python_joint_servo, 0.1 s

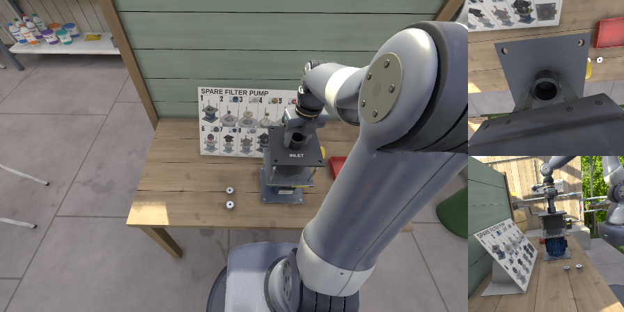R joints 3 21 95 0 64 -16, 450 -21 288, -1 1 -100, 21 -98 -1, 49. Torso joints 503. Base. Camera 14 156 799, 59 2 -81, 4 -100 0
arm.servo_j([0.058, 0.371, 1.662, 0.007, 1.117, -0.275])
arm.gripper.move(0.049)
torso.move(0.503)
base.move(0.000, 0.000, 0.000)

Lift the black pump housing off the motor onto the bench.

arm.servo_j([0.059, 0.301, 1.568, 0.004, 1.280, -0.274])
arm.gripper.move(0.039)
